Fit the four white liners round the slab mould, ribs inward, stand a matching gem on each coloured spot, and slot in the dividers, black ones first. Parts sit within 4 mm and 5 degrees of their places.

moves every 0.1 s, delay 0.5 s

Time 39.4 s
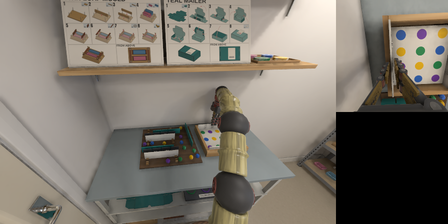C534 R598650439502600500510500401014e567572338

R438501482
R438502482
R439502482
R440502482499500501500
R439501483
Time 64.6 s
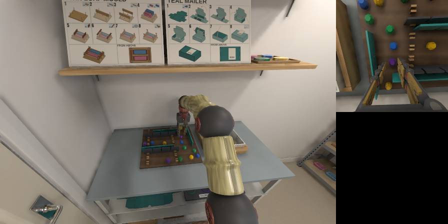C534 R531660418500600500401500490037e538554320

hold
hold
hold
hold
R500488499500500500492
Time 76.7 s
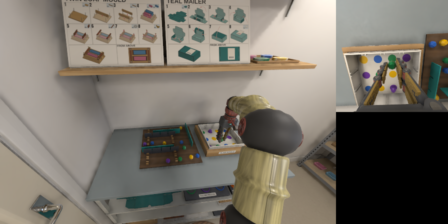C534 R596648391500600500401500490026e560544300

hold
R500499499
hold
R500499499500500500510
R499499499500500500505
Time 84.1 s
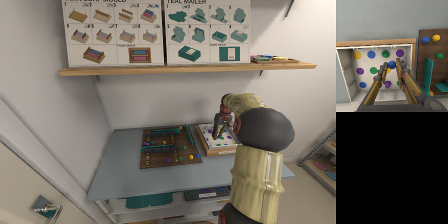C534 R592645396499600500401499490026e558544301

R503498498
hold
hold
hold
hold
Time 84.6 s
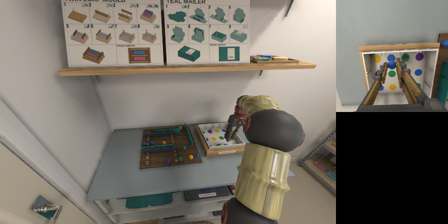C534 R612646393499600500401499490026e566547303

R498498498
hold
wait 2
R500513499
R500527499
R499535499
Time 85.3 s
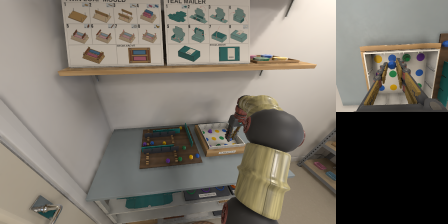C534 R612646393500600500401500490026e566547303

R499529499
R499520498
R500510498
hold
hold
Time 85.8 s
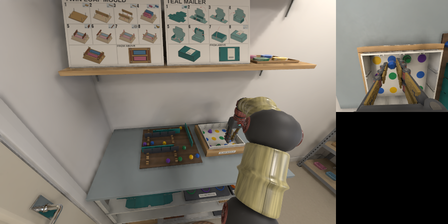C534 R612652393500600500401500490026e567548305

R499499499500500500510
R499499499500500500505
hold
hold
hold
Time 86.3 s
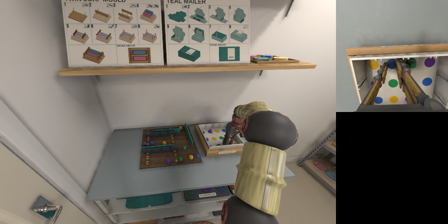C534 R612662393500600500401500490026e568550307

hold
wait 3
R499490498
R499480499
R500463499
R497453499500500500506
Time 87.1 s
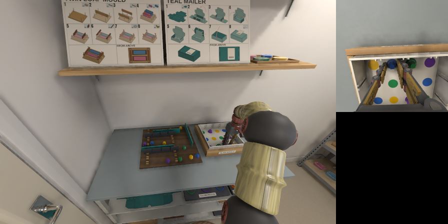C534 R612662393500600500401500490031e568550307

R484456500
R467472501
R450488503
R439498503
R435503503
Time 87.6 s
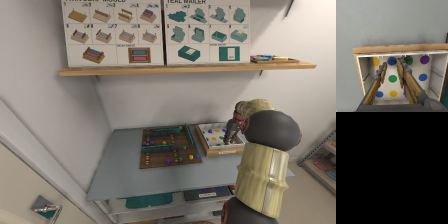C534 R612652393500600500401500490031e567548305

R435503502
R436503503
R435503503
R435503503
R434503503
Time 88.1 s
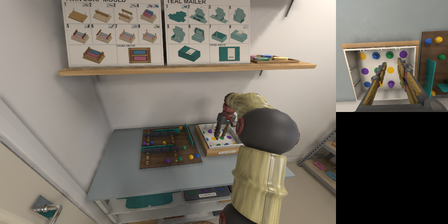C534 R590643394500600500401500490037e559543300

R435503503
R435504504500500501500
R435506504
R436508504
R437512503500500501500
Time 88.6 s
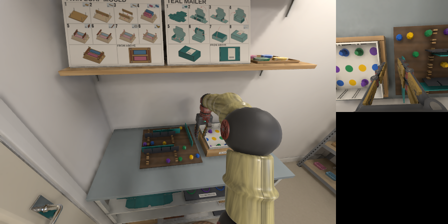C534 R557645397501600500401501490037e548542298

R439516503
R444517503
R452514503
R465510502
R478506501
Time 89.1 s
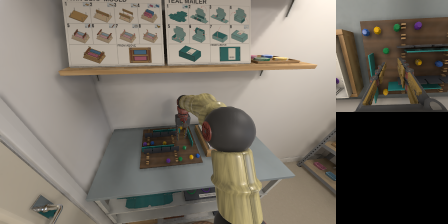C534 R524649399501600500401501490037e538543301

R490502500
R498500500
hold
hold
hold
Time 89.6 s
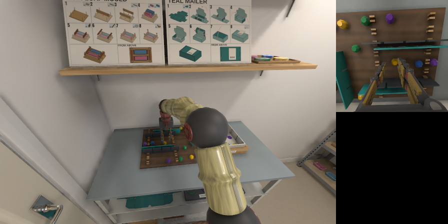C534 R500656401501600500401501490037e528548307

hold
R503498500
hold
hold
hold
R500507499
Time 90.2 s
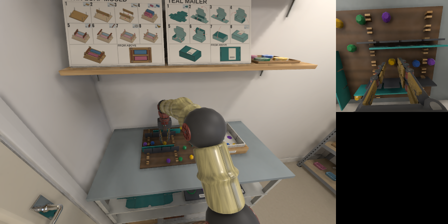C534 R498657401500600500401500490037e527548308

R499516500
R499520500
R500516500500500500483
R501509498
R502503498
hold
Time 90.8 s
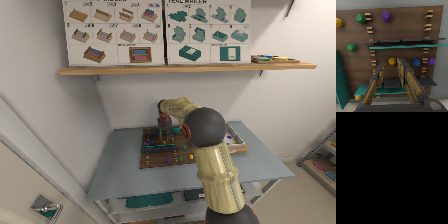C534 R498658401500600500401500490037e527548308

R501498500
hold
hold
hold
R501499499500500500492
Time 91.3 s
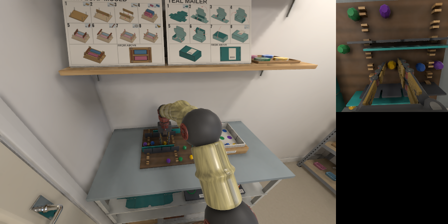C534 R498666401500600500401500490037e526551311

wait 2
R501489499
R501478499
R501463500
R503456499
R512454502
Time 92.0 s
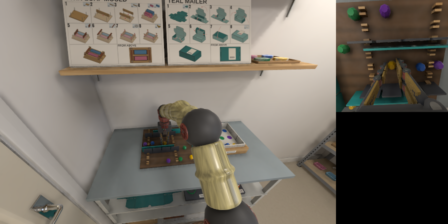C534 R498666401500600500401500490026e526551311

R524461506
R542477511
R556492515
R564500517
R565501517
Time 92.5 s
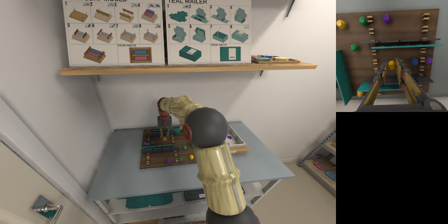C534 R498651401500600500401500490026e528547307

R564501517
R564501517
R564501517
R564502516
R563501516
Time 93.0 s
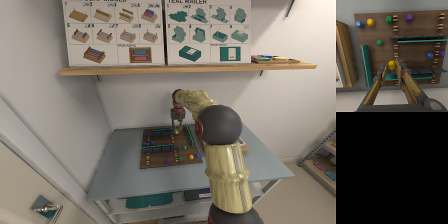C534 R523643408499600500401499490026e535546307

R563501516501500499500
R563501516
R562501517
R562501517
R561501516
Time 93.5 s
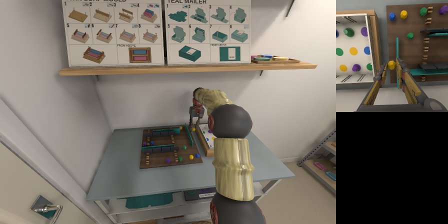C534 R556644417499600499401499490026e547549315

R556500514
R548500512
R535499508501499499500
R522499505
R510498502
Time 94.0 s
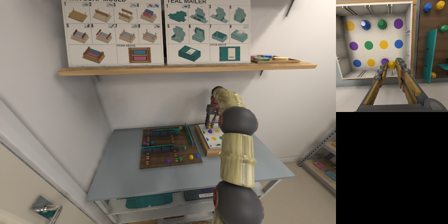C534 R588646426500600499401499490026e560558325

hold
hold
hold
hold
R499498498
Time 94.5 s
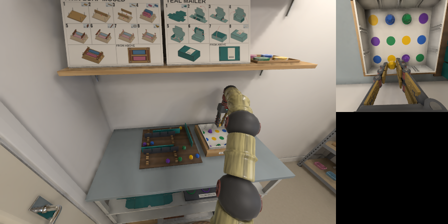C534 R608646431500600500401500489026e570567332

R498498498
R497498498
R498498498
R499498498
hold
R499500498
R500511499
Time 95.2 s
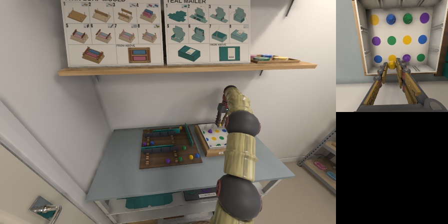C534 R608646431500600500401500489026e571567332

R500524499500501500500
R500532499
R500530499
R499521498
R499511498
R499502499
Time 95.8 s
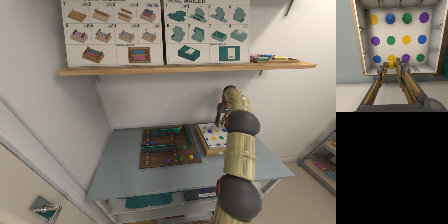C534 R608648431500600500401500489026e571567333

hold
hold
R499500499500500500510
R499500499500500500505
hold
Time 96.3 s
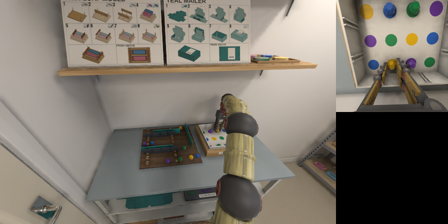C534 R608662430500600500401500490026e571570334

hold
hold
R500498498
hold
hold
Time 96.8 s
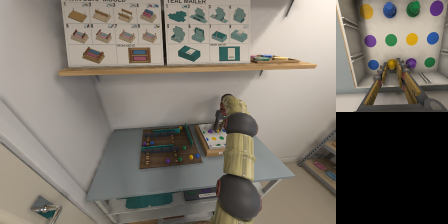C534 R608662431500600500401500490028e571570335

R499494498
R499487499
R499474499
R499458499
R494452495501500500506
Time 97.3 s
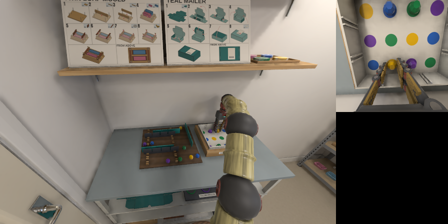C534 R608662431500600500401500490031e571570334

R481461488
R466478480
R454493475499500500500
R448502471
R446505470
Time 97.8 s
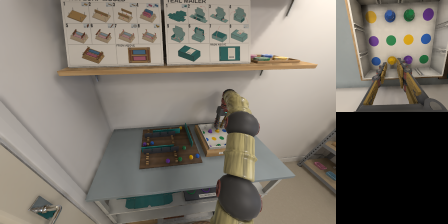C534 R607650430500600500401500490031e571568333

R446504469
R446504469
R446504469
R446504469
R446504469
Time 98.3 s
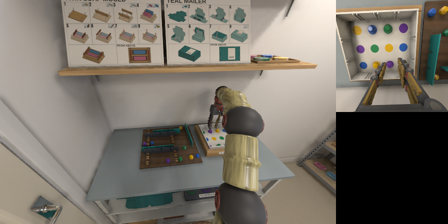C534 R587644420501600500401501490037e561556321

R446504470
R449504471
R454504474
R462503479
R473501485
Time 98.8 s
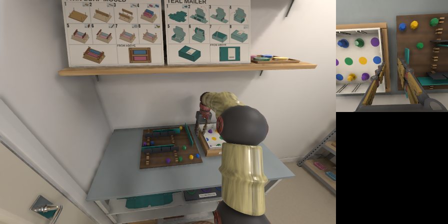C534 R560647405501600501401501490037e549546307

R485500491
R494499496
hold
hold
hold
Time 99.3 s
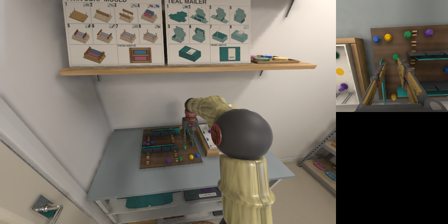C534 R536650392501600501401501490037e542541296

hold
hold
R502498499
hold
hold
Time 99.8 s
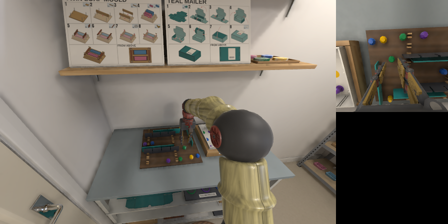C534 R534650391500600500401500490037e541541294

hold
R500509499
R500520499
R501527499
R501526500
R501522499
